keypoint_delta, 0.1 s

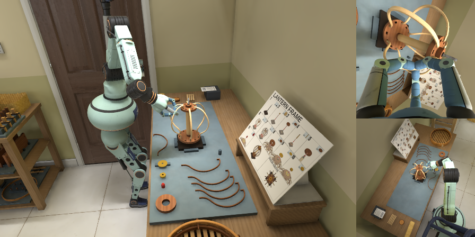R -39 604 1056, 68 68 27, 73 -68 -13, 4, tips 0 -10 131, 7 1 130, -12 7 134. Base. Camera 851, -2 52 86, 100 5 0

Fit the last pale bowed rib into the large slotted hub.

R500503500503497499497503501t500504498i494499496m511494493 B500500500
